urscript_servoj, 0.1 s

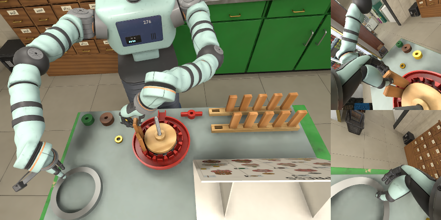R joints 105 46 -123 47 -89 106 -58, 611 -347 60, 24 17 -96, -78 -55 -29, 31, tips 13 17 105, 20 61 105, 6 61 105. L joints 89 19 -38 61 125 -106 -11, 544 -62 179, -1 -1 -100, 18 98 -1, 8, tips 12 -28 104, 20 -50 105, 5 -49 105. Torso joints 219. Base. Camera 892 25 686, -60 2 -80, 15 98 -8
servoj([1.8347, 0.8041, -2.1486, 0.8159, -1.5554, 1.8538, -1.0089]) # right
rq_move(157) # right
set_thumb([0.013, 0.017, 0.105]) # right
set_index([0.020, 0.061, 0.105]) # right
set_middle([0.006, 0.061, 0.105]) # right
servoj([1.5487, 0.3330, -0.6706, 1.0633, 2.1806, -1.8550, -0.1909]) # left
rq_move(229) # left
set_thumb([0.012, -0.028, 0.104]) # left
set_index([0.020, -0.050, 0.105]) # left
set_middle([0.005, -0.049, 0.105]) # left
set_torso([0.219])
set_base([0.000, 0.000, 0.0000])

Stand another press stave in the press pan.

rq_move(158) # right
servoj([1.5461, 0.3240, -0.6627, 1.0410, 2.1880, -1.8562, -0.2136]) # left
rq_move(255) # left
set_thumb([0.012, -0.035, 0.102]) # left
set_index([0.019, -0.046, 0.104]) # left
set_middle([0.005, -0.045, 0.104]) # left
set_base([0.000, 0.000, -0.0001])
